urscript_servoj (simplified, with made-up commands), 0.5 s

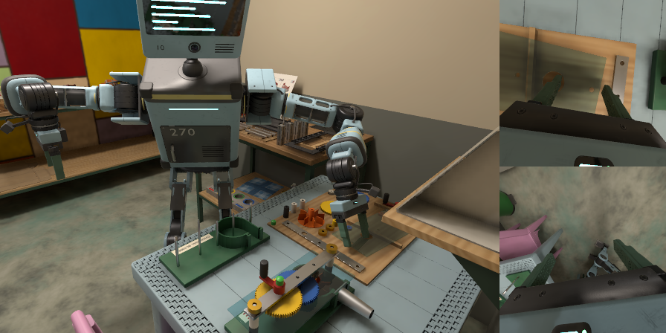R joints 143 81 -100 125 -81 97 -82, 394 -389 931, 1 0 -100, -81 -58 -1, 110. L joints 93 74 -78 102 54 -63 -112, 543 491 756, 41 21 -89, 50 -87 3, 76. Torso joints 338. Base. Camera 1263 96 1308, -91 9 -40, 9 100 2
right: servoj([2.5023, 1.4198, -1.7438, 2.1758, -1.4180, 1.6971, -1.4305])
right: rq_move(0)
left: servoj([1.6250, 1.2974, -1.3589, 1.7878, 0.9429, -1.0912, -1.9590])
left: rq_move(79)
set_torso([0.338])
set_base([0.000, 0.000, 0.0000])

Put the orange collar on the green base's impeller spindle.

left: servoj([1.6216, 1.3018, -1.3582, 1.7909, 0.9404, -1.0804, -1.9545])
left: rq_move(123)
set_base([0.000, 0.000, 0.0002])
